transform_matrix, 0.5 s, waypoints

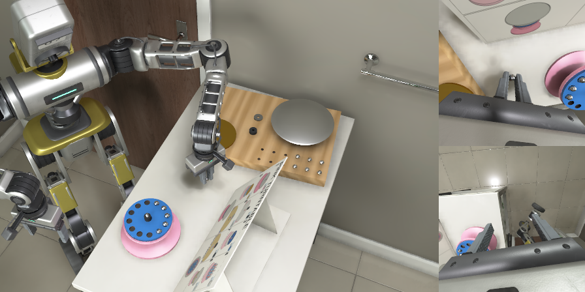R 442 -210 173, 0 0 -100, -74 -68 0, 82. L 475 258 104, 0 0 -100, 9 -100 0, 14. Base. Camera 1226 -179 1307, -53 34 -77, 55 84 -1
right matrix: 0.676 -0.737 -0.001 0.442 -0.737 -0.676 0.002 -0.210 -0.002 -0.001 -1.000 0.173; gripper: 0.082
left matrix: 0.996 0.085 0.000 0.475 0.085 -0.996 0.003 0.258 0.000 -0.003 -1.000 0.104; gripper: 0.014
base: 0.000 0.000 0.000

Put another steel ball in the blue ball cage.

right matrix: 0.671 -0.742 0.006 0.443 -0.742 -0.671 -0.003 -0.210 0.006 -0.002 -1.000 0.173; gripper: 0.083
left matrix: 0.984 0.176 0.000 0.452 0.176 -0.984 -0.001 0.133 0.000 0.001 -1.000 0.120; gripper: 0.010
